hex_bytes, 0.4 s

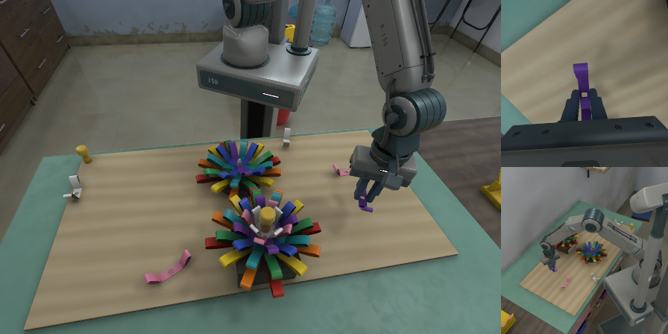R 275 468 353, 1 100 0, -97 1 26, 17. Base. Camera 545, 3 74 68, 100 -4 0

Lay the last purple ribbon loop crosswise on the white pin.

7E2C796F880A807B0EE3E800800800
